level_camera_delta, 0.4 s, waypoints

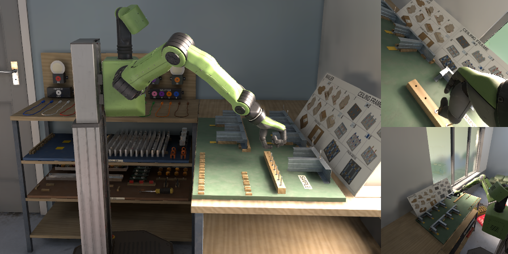R 307 500 1438, 14 99 -4, 96 -12 26, 4, tips 17 33 106, 18 61 108, 6 43 74, -10 40 66. Base. Camera 579, 0 28 96, 100 0 0

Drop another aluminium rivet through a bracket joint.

R500500502500500500501t500500500i500500500m500500500r500500500 B500500493
